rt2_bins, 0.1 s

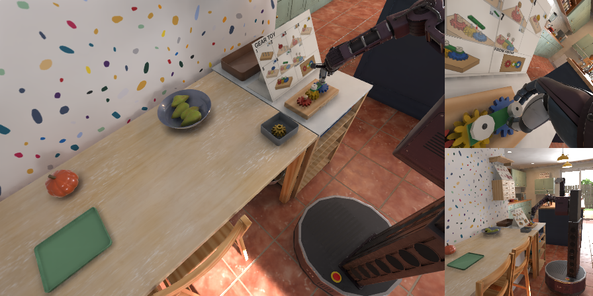R 574 -221 96, -1 0 -100, 66 -75 -1, 32, tips 12 17 104, 20 62 105, 5 62 105, -8 34 55, -18 33 49. Base. Camera 54 601 809, 54 -24 -81, -54 -83 -11

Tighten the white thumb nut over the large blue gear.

0 129 127 128 129 128 170 154 128 128 128 128 128 128 128 128 128 128 128 128 128 128 128 128 128 128
